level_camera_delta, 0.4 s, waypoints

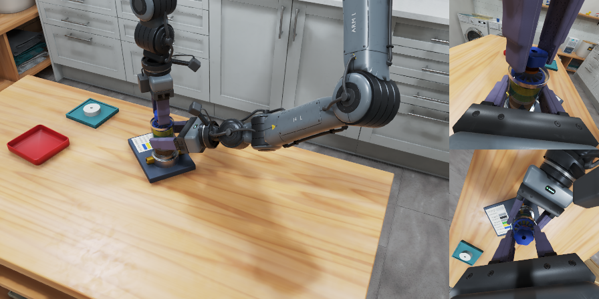R -151 640 937, -1 100 0, 36 0 -93, 40. L -156 708 940, -91 26 31, 32 0 95, 60. Base. Camera 809, 1 63 78, 100 -1 0

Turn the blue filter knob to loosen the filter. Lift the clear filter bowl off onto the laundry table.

R500500500500526500506 L500501500501500499494 B500500500
